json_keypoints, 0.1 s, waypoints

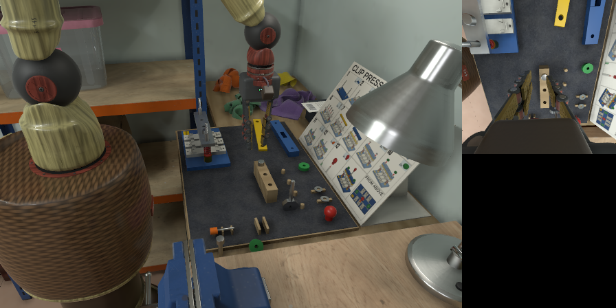R 495 35 93, -1 0 -100, 100 5 -1, 31. Camera 309 -720 551, 13 83 -55, 99 -15 0
{"arm": {"points": [495.7, 35.2, 213.1, 469.4, 34.3, 93.4, 519.9, 36.6, 92.9]}}

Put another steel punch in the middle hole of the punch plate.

{"arm": {"points": [509.5, 23.1, 182.1, 484.4, 21.2, 62.1, 534.9, 23.6, 62.1]}}
